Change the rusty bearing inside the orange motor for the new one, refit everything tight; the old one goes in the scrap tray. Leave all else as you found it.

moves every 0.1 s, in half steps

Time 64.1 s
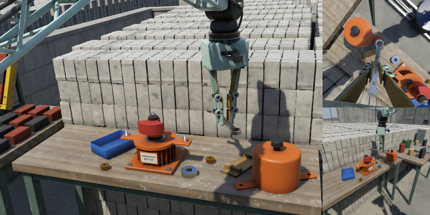C520 R539605509500600500401500485018e470486420

R525532491500538500500
R522532489502538498500
R521536492502538498500
R517534492500538500500
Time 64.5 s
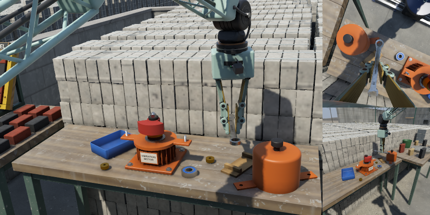C520 R543611508500600500400500510018e473490420

R515534495500538500500
R513536495500538500500
R511538496502538500500
R509540496502538498500
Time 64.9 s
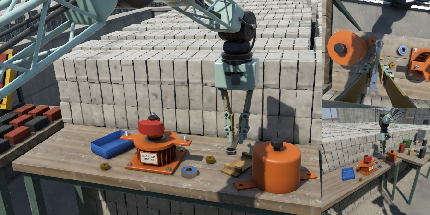C520 R547620506500600500409500541018e476496421

R507538496502538498500
R505538497500538500500
R504538497500534500500
R502534500500530500500
